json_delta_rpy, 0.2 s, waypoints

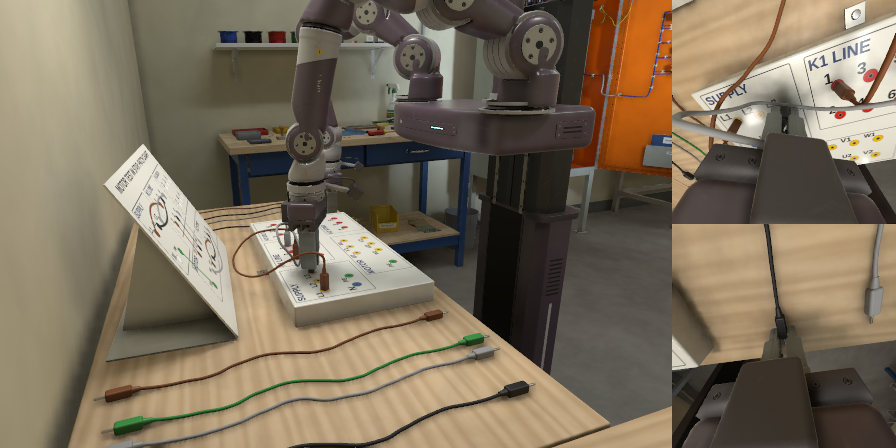R 253 -348 832, 0 0 -100, 3 -100 0, 12. L 442 118 884, 0 1 -100, -49 -87 -1, 12. Base. Camera 635 877 1210, -29 -90 -31, -95 32 -3

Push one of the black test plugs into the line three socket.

{"right": {"position": {"x": -0.4, "y": -0.5, "z": -0.1}, "grip": 0.00}, "left": {"position": {"x": -0.9, "y": -0.1, "z": 1.1}, "rotation": {"roll": 0.1, "pitch": 0.1, "yaw": 0.0}, "grip": 0.00}, "base": {"forward": 0.0, "left": -0.1, "turn_left": 0.0}}
